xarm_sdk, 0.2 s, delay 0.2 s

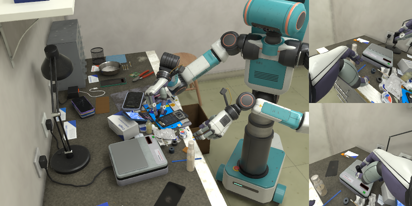R 635 -291 213, 36 40 -84, 87 -46 16, 0, tips 13 39 122, 15 66 123, 6 33 76, -8 30 68, -17 31 61. L 568 -144 119, 10 -74 -66, -99 -11 -2, 50, tips 15 -15 122, 24 -80 123, 6 -80 123, -9 -31 78, -19 -32 71. Camera 1483 226 909, -70 -45 -55, -51 86 -5
right.set_servo_cartesian([634.7, -291.4, 212.7, 169.5, -30.9, 67.6])
right.set_gripper_position(0)
right.move_thumb(13.5, 39.2, 122.0)
right.move_index(15.3, 66.1, 122.7)
right.move_middle(6.4, 33.3, 75.5)
right.move_ring(-8.3, 29.6, 68.2)
right.move_little(-17.3, 31.0, 60.6)
left.set_servo_cartesian([567.7, -144.3, 118.5, -178.0, -48.3, -85.1])
left.set_gripper_position(460)
left.move_thumb(15.2, -15.0, 121.8)
left.move_index(23.6, -80.5, 123.2)
left.move_middle(6.4, -80.3, 122.7)
left.move_ring(-8.8, -31.4, 78.4)
left.move_little(-18.6, -32.1, 70.6)

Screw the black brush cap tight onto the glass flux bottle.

right.set_servo_cartesian([575.1, -363.9, 200.0, 174.4, -46.3, 57.9])
right.move_thumb(14.5, 48.8, 118.5)
right.move_index(16.7, 57.1, 121.1)
right.move_middle(6.4, 32.3, 71.9)
right.move_ring(-8.4, 29.6, 64.1)
right.move_little(-16.4, 31.1, 59.0)
left.set_servo_cartesian([557.2, -240.5, 106.9, -178.9, -49.1, -84.1])
left.set_gripper_position(456)
left.move_thumb(14.6, -14.9, 121.4)
left.move_index(23.6, -80.3, 123.3)
left.move_middle(6.4, -80.3, 122.6)
left.move_ring(-8.9, -30.9, 77.2)
left.move_little(-17.5, -32.7, 71.3)
